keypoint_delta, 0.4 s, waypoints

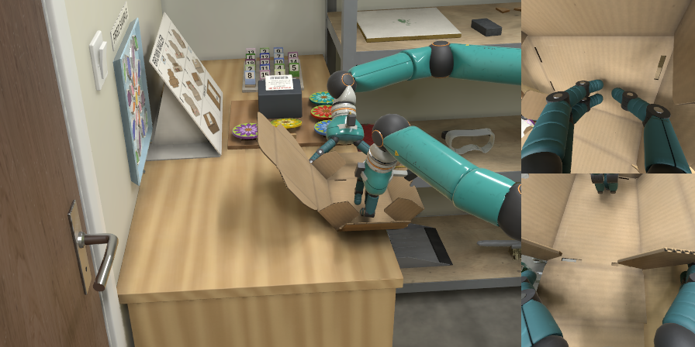R 172 795 1410, 0 70 -71, -99 -12 -12, 126, tips 0 -102 126, 12 104 128, -12 103 128. L 188 778 1253, -14 91 38, -6 38 -92, 11, tips 0 14 144, 12 -15 146, -12 -15 146. Base. Camera 801, -2 48 88, 100 4 0

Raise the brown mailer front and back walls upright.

R514501488504452459499484488t500509507i500491506m500491507 L499516497501511470504491523t500529507i500500500m500500500 B500500500
